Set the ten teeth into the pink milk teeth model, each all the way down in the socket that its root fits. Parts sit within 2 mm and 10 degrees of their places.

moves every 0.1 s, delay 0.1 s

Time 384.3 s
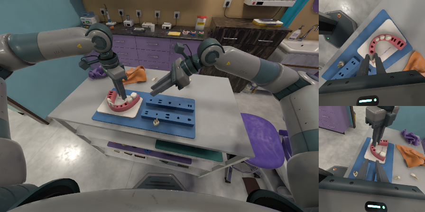C551 R497590341426568504505500600028e625567319 L458604347500600500434500575020e378542319

hold
hold
L500508499500501499500
L499518498501501499500
L499524498
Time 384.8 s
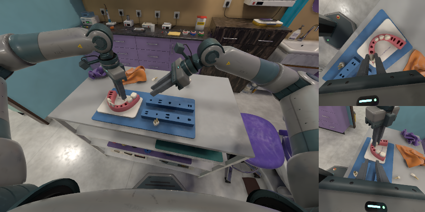C551 R497590341426568504505500600028e625567319 L458605347500600500435500576020e377544319

L500524499
L500521499
L501519499
L501515499e500508501
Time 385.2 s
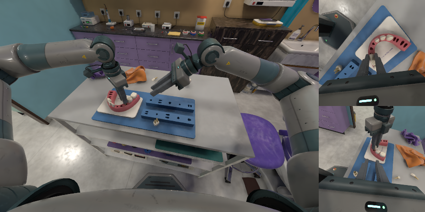C551 R497590341426568504505500600028e625567319 L458614347501600501435500576020e377548319

L501511499e500505501
L500506499e499503500
Le500500500
hold
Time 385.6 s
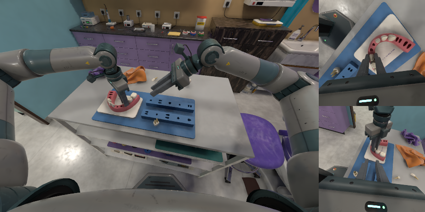C551 R497590341426568504505500600028e625567319 L458618347501600501435500576020e376550319

hold
hold
hold
R500499499
L500499499500500500515
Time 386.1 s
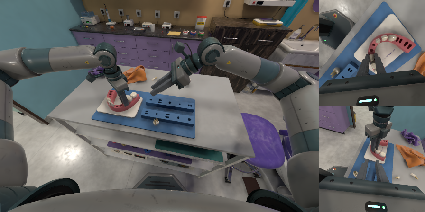C551 R497589341426568504505500600028e625566319 L458617347501600501435500576020e376548319

L500499499500500500509
hold
hold
R501502503497503497503 L501495499
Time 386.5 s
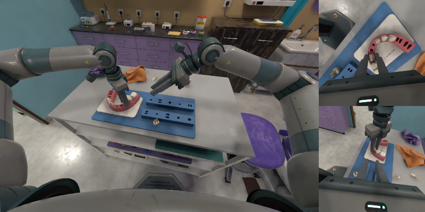C551 R497589341426568504505500600028e625566319 L458617347501600501435500576029e376548319

R502508512491507493500 L501487499
R502517524482514486500 L500478499
R503526537474523480500 L500472499
R504532546470530473500 L500472499
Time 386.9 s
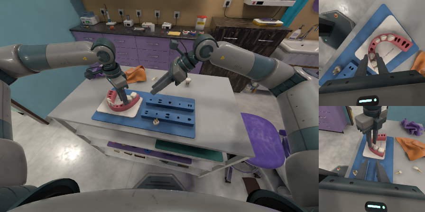C551 R497594349437578500520517596031e618562324 L457611347501600501435500576029e376546319

R506535552469536468500 L500476499
R507534553472539466500 L500484499
R507532550477540466500 L500491499
R507530547482539467500
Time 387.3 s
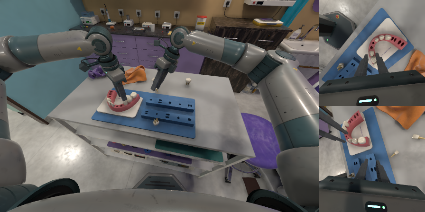C551 R499607367468594489568531567031e595552334 L458605347501600501435500576029e377542318

R507526542487535469500
R507523538490532472500
R506518531494526476500
R505514524497520481500
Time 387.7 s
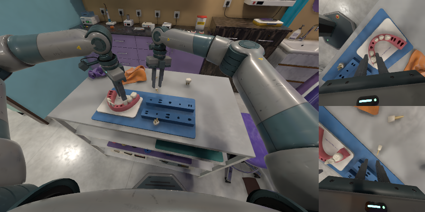C551 R501616381496598480595510531031e569549338 L458605347501600501435500576029e377542318

R504508514499513488500
hold
hold
hold
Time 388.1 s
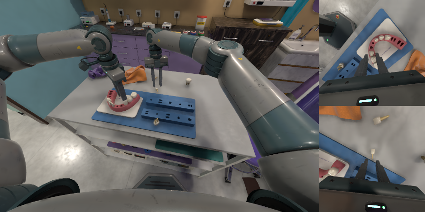C551 R502618385504598479598500520031e560549338 L458605347501600501435500576029e377542319

R501499500
hold
hold
R501509498501497500486
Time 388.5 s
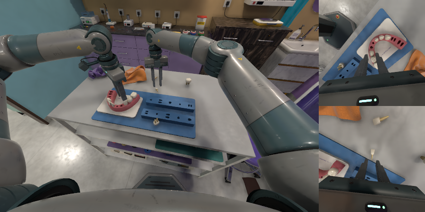C551 R502618385504598479598500520031e559549338 L458605347501600501435500576029e377542318

R501519498501495500500
R501525498
R501524498
R501520498
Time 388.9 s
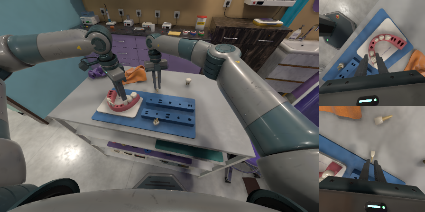C551 R502625385505598480597500524017e559553338 L458605347501600501435500576029e377542318

R501516498
R501509499
hold
hold
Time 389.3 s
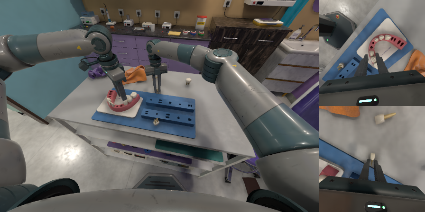C551 R502630385505598480597500524017e559556338 L458605347501600501435500576029e377542319

hold
R501499498500500500483
hold
hold
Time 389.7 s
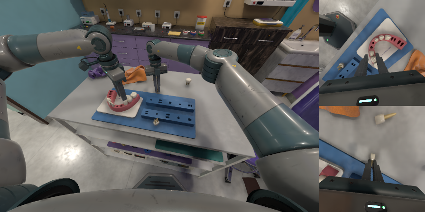C551 R502630385505598480597500524007e559556338 L458605347501600501435500576029e377542319

hold
R501497498500499500500 L503498499500499499500
R501487497500497502500 L511493503500495494500
R502475495501494506500 L522487507499489487500
R503466488504484514500 L535479512496482479500
R505461481507475521500 L545473516494477474500e496507498
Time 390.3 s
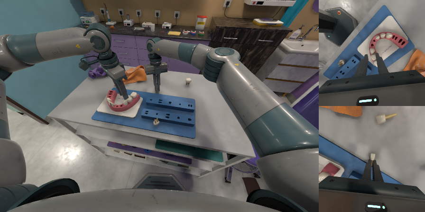C551 R502627384503598480596502527006e561554338 L461603348507600501431505573029e377543318

R507458474510465528500 L556467520490472468500e498512500
R508457469514459532500 L564463523485469464500e500516502
R508457466519455534500 L566464524482470463500
R508457465524455535500 L563468523482474466500
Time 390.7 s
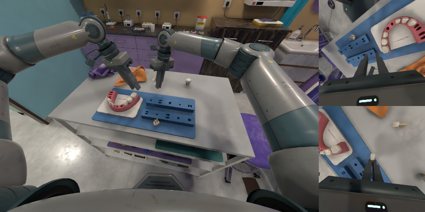C551 R504612376476597491570524567006e595552334 L482592356547588497420544541029e376548319

R507459467527458532500 L552478517485480473500
R507462469528463529500 L538489510489487482500
R506469474525470523500 L523496504494493490500
R505477481519479517500 L511499501
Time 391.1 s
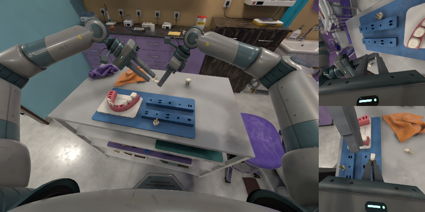C551 R506598365444583501521513597006e619561323 L498585361571570496431571513029e379555321

R503486488512487510500
R501493494506494505500
L500500499
hold
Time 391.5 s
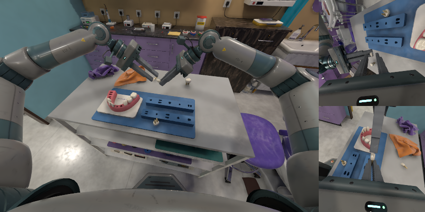C551 R507593361434575503505500600006e624564320 L500585362573568496433573512029e379556321

hold
L502500498
L507505497501499502500
L514510496501499504500
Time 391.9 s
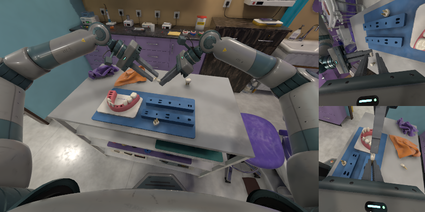C551 R507593361434575503505500600006e624565320 L501585361573568497432573512029e379556322

L515512496
L513510497500499502500
L508506498
L503502499500500500471
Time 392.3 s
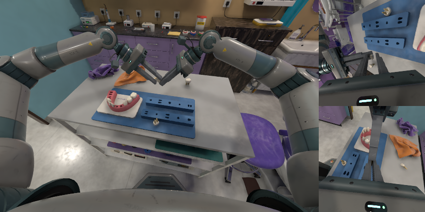C551 R507593361434575503505500600006e624565320 L505589361571571498430570511029e382556324

hold
L500499499
hold
R500499499500500500516
hold
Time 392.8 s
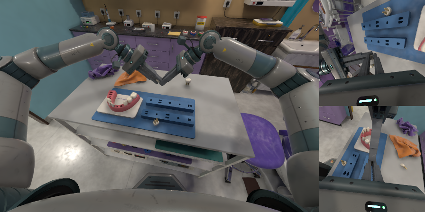C551 R507593361434575503505500600006e624564320 L505589361571571498430571511014e383556324

hold
hold
R501498498 L498498499
R506492498e499501500 L491493498499498501500e495493496
R512486498e507491496 L480488497496495503500
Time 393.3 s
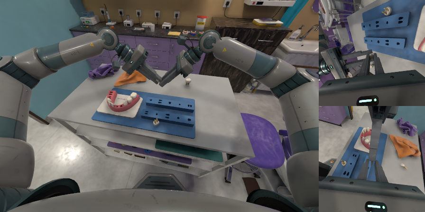C551 R507593361434575503505500600022e624564320 L505589361571571498430571511014e382555324

R515483498 L464491491488485510500
R514484498 L450500485479474516500
R508489498 L442509480473464522500
L438516479472458524500e486467483
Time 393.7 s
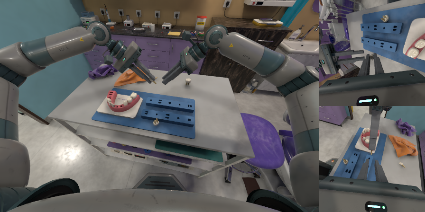C551 R511589361434575503505500600022e627562318 L494588359564577499423564491014e377550320

L439520478473453526500
L439521478477450526500
L440522477481448527500
L441521477485448526500e495479490
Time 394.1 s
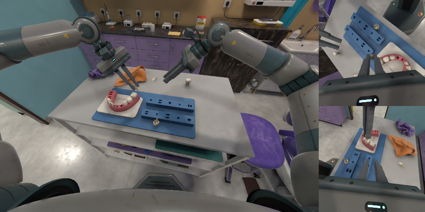C551 R512587361434575503505500600022e627561318 L471595351536593500435525428014e370537312

L446519479489451524500e497481492
R501500499 L452516482493457521500
L463512486496467517500
L475507490498477512500
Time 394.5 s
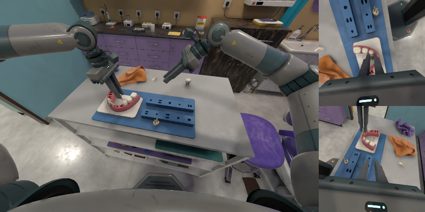C551 R512587361434575503505500600022e627561318 L452602344509600500483502402014e369532309

L486503494500487507500
L494501496
hold
hold
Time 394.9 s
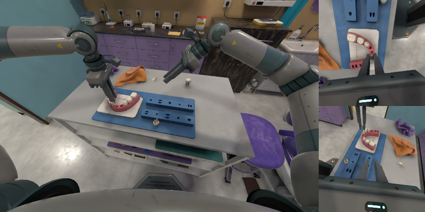C551 R512588361434575503505500600022e627561318 L447603342500600500498500400014e369531308

hold
L502509499501500499500
L502518500502499499500
L502524499
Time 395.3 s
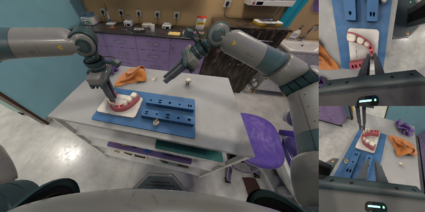C551 R512588361434575503505500600022e627561318 L447606342501600501499501400014e368533309

L501524499
L501522499
L501519499e500508503
L500515499
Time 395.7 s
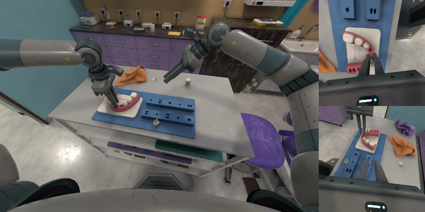C551 R512588361434575503505500600022e627561318 L447614342501600502499502400014e368536309

L500511499
L500507499
hold
hold
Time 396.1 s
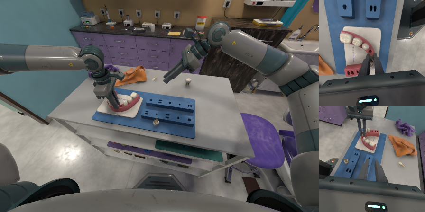C551 R512588361434575503505500600022e627561318 L447618342501600502499502400014e368538310

hold
L501499499500500500514
L501499499500500500509
hold
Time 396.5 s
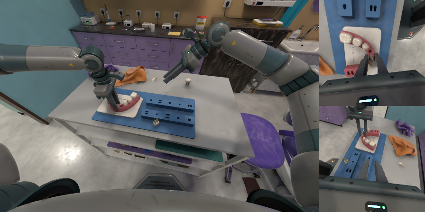C551 R512588361434575503505500600022e627561318 L447618342501600502499502400023e368538310

hold
L500497499
L500491499
L500483499
L500474499
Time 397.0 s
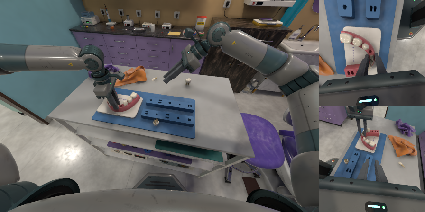C551 R512588361434575503505500600022e627561318 L447616342501600502499502400023e368537310

L501470498
L501473499
L501480499
L501488499
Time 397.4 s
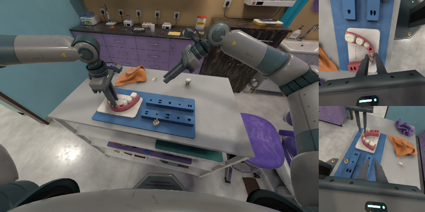C551 R512588361434575503505500600022e627561318 L447608342501600502499502400023e368534309

L500494499
hold
hold
hold
B500501504
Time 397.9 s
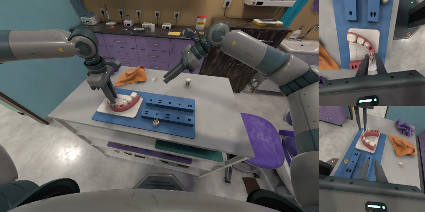C551 R512588361434575503505500600022e627561318 L447605342501600502499502400023e368533308

B499502517
B497504535
B496505549
B495507558
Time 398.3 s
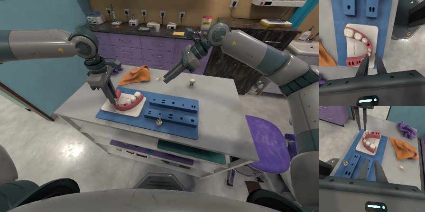C551 R512588361434575503505500600022e624561320 L447605342501600502499502400023e365533305

B495507562
B496506558
B497505549
B497504535
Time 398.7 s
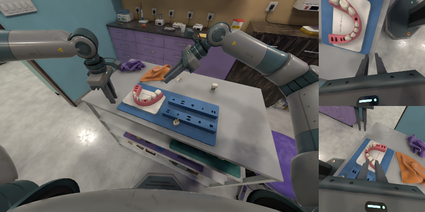C551 R512587361434575503505500600022e626561320 L448605342501600502499502400023e367533306

B498502517
hold
hold
hold
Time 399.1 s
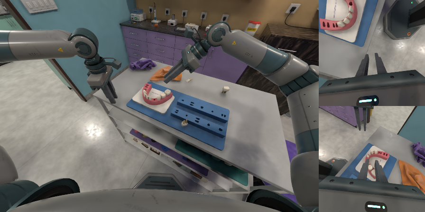C551 R512588361434575503505500600022e627561318 L448605342501600502499502400023e368533309

hold
hold
hold
hold
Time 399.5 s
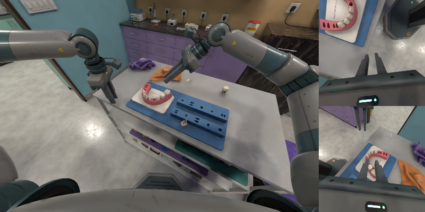C551 R512588361434575503505500600022e627561318 L447605342501600502499502400023e368533308

hold
R507504506501499497508
R515509515502497494500
R526516526503495490500
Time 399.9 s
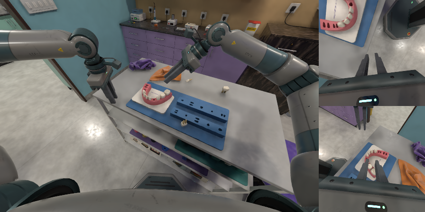C551 R514589363436577503504499600030e627561318 L447605342501600502499502400023e368533308

R534521535504494487500
R541525543505493484500
R546527548505492482500
R549529550505491480500
